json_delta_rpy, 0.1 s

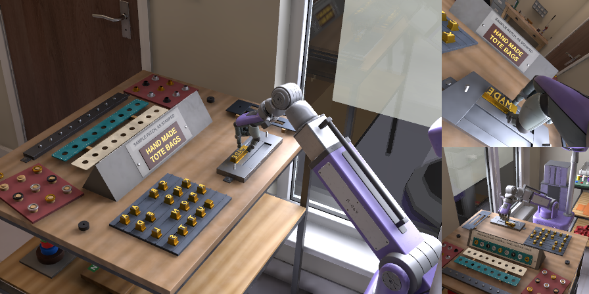R 609 -121 36, 3 0 -100, 100 -1 3, 0, tips 15 34 122, 15 65 123, 7 32 70, -8 28 65, -17 31 56. Base. Camera -86 1203 1021, 42 -72 -55, -86 -51 1

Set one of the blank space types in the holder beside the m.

{"arm": {"position": {"x": 0.6, "y": 7.3, "z": 11.3}, "grip": 0.06, "thumb": {"thumb_x": -0.9, "thumb_y": -4.6, "thumb_z": 0.2}, "index": {"index_x": -1.0, "index_y": 2.9, "index_z": 0.0}, "ring": {"ring_x": 1.6, "ring_y": -0.1, "ring_z": 0.5}}}
